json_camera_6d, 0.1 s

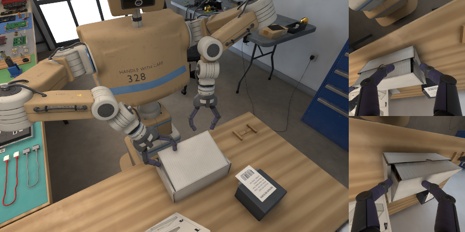R -32 146 714, 54 61 57, 73 -69 5, 65, tips 0 -40 146, 0 41 146. L 117 45 796, 0 89 45, 99 -6 12, 56, tips 0 37 146, 0 -36 146. Base. Camera 717, -3 -72 -69
{"right": {"position": [-0.032, 0.146, 0.714], "rotation": [-0.419, -0.391, 0.819, 0.727, -0.685, 0.045], "gripper": 0.065, "thumb": [0.000, -0.040, 0.146], "index": [0.000, 0.041, 0.146]}, "left": {"position": [0.117, 0.045, 0.796], "rotation": [-0.129, -0.447, 0.885, 0.992, -0.058, 0.116], "gripper": 0.056, "thumb": [0.000, 0.037, 0.146], "index": [0.000, -0.036, 0.146]}, "base": [0.000, 0.000, 0.000]}

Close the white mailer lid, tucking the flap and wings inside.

{"right": {"position": [-0.032, 0.147, 0.715], "rotation": [-0.430, -0.389, 0.815, 0.735, -0.675, 0.066], "gripper": 0.060, "thumb": [0.000, -0.040, 0.146], "index": [0.000, 0.037, 0.146]}, "left": {"position": [0.121, 0.042, 0.795], "rotation": [-0.131, -0.456, 0.880, 0.991, -0.057, 0.118], "gripper": 0.046, "thumb": [0.000, 0.032, 0.146], "index": [0.000, -0.031, 0.146]}, "base": [0.000, 0.000, 0.000]}
